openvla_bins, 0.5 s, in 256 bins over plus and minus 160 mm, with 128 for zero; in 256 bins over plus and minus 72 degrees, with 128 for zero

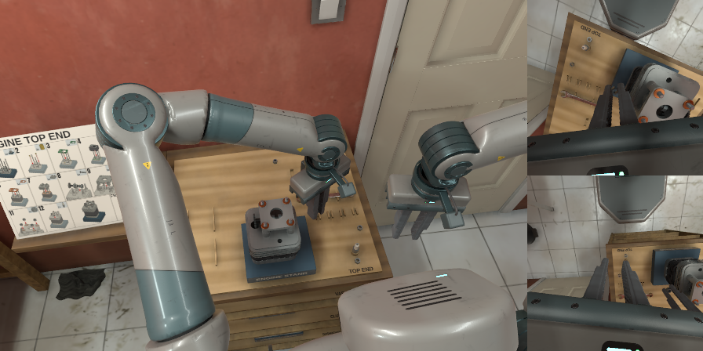R 288 114 809, 4 58 81, -100 -5 8, 27. L 124 83 943, 4 59 81, -80 51 -33, 12. Base. Camera 1017, -4 -59 -81

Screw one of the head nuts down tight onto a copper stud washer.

128 128 128 128 128 128 53 93 129 94 127 108 100 0 128 128 128
